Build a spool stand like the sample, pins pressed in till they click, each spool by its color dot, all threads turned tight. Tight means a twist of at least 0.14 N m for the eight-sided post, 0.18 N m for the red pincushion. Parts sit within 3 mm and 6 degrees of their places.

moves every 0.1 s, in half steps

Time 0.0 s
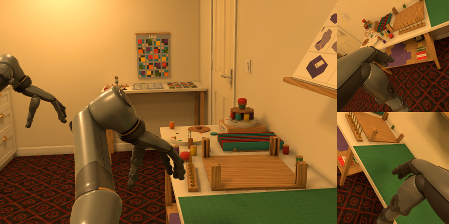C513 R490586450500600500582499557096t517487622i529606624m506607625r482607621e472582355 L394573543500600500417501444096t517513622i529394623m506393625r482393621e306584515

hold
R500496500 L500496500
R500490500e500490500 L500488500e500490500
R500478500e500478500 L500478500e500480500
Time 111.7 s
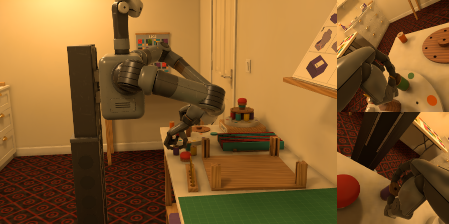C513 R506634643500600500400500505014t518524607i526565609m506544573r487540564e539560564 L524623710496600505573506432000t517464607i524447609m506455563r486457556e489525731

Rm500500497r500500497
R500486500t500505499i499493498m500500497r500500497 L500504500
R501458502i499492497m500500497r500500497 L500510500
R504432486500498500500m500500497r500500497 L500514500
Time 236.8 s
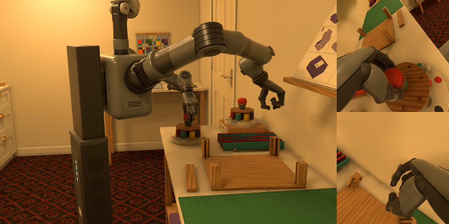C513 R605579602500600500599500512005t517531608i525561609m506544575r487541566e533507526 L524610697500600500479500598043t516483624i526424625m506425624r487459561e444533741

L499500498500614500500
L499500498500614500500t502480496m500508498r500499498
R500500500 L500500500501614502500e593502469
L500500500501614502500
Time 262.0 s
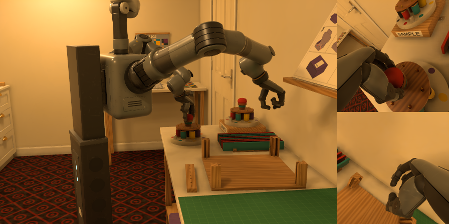C513 R605579602500600500599500512005t517531608i525561609m506544575r487541566e533506526 L524610697500600500447500415042t519483624i526424624m506426624r487458557e462514733

L502500499498558501500e448484514
R499500498 L502500499497558499500
L502500499499558498500t497481496r500499499
L502500499500556500500
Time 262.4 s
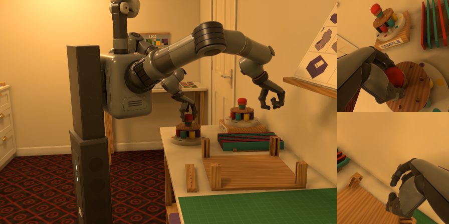C513 R605579602500600500599500512005t517531608i525561609m506544575r487541566e533506526 L524610698500600500417500444042t520483624i526424624m506426624r486458557e451512736

R502500499 L501500497500552500500
L501500497499544498500
L502500499499530498500
Lt495481496
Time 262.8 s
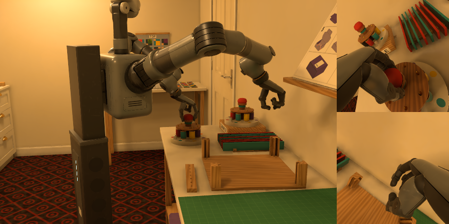C513 R605579601500600500599500512005t517531608i525561609m506544575r487541566e533506526 L524610697500600500404500472042t520483624i526425624m506425624r486457556e444512737

hold
R500500504 L499500505
hold
Lt495484497i500507499m500507498
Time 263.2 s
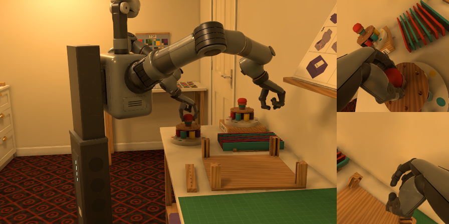C513 R605579601500600500599500512005t517531608i525561609m506544575r487541566e533506526 L524610697501600500404501473042t520483624i526425624m506424624r486457556e443512737

Lt498493499i500503500m500503500
L499500505501498502500t500501500i500499500m500499500
Li500499500
L499496503t499502500i500499500m500499500
L497474506t500502500i500498500m500498500
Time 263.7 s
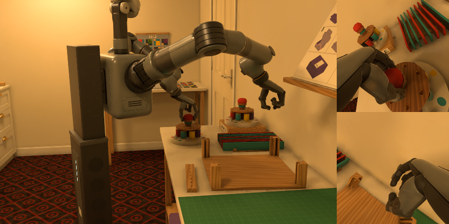C513 R605579602500600500599500512005t517531608i525561609m506544575r487541566e534506526 L524610697500600500404500472046t520485624i526423625m506423624r486457556e443511737

L489448513t500504500i500496500m500496500r500500501
L471432538t498509500i501490500m500490500r500501505
L449426564t497513500i501486500m500486500
L438426580t497515500i501485500m500485500r500501505
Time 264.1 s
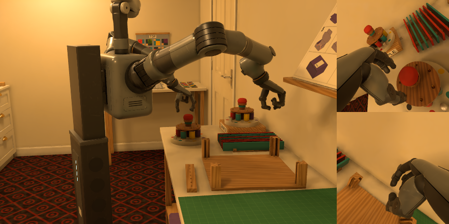C513 R605580602500600500599500512005t517531608i525561609m506544575r487541566e534506526 L518597705500600501404500472065t519494624i527412625m506413625r487458560e423511736

R497498499 L437428583498502501500r500501505
L448442569498502501500t499505500m500495500r500501505
L463456552m500498500r500501504
L479476528
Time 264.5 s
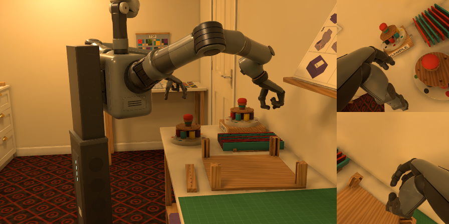C513 R605579602500600500599500512005t517531608i525561609m506544575r487541566e533506526 L506584720500600500404500473085t517505624i528403625m506403625r487459566e397519728

hold
L499500503
hold
hold
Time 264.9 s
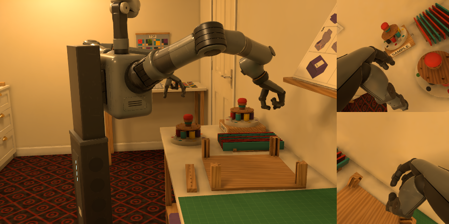C513 R605579601500600500599500512005t517531608i525561609m506544575r487541566e533506526 L506583721500600500404500473085t517504624i528403625m506403625r487460566e396520727

hold
R501500502
R501500502
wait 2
L498498501
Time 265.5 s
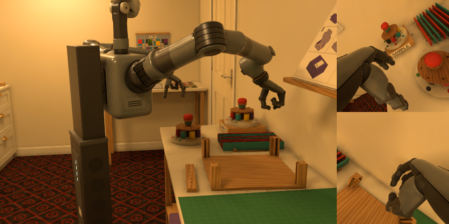C513 R605579602500600500599500512005t517531608i525561609m506544575r487541566e534506526 L506583721500600500404500473085t517504624i528403625m506403625r487460566e396520727

hold
L500500500
hold
hold
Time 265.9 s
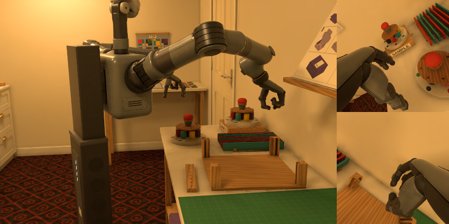C513 R605579602500600500599500512005t517531608i525561609m506544575r487541566e534506526 L506583721500600500404500473085t517504624i528403625m506403625r487460566e396520727

hold
hold
hold
hold
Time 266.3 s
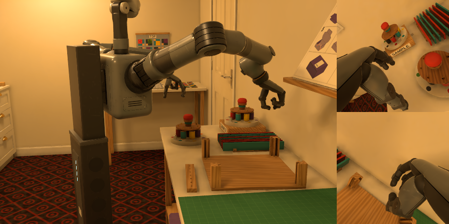C513 R605579602500600500599500512005t517531608i525561609m506544575r487541566e534506526 L506583721500600500404500473085t517504624i528403625m506403625r487460566e396520727

done
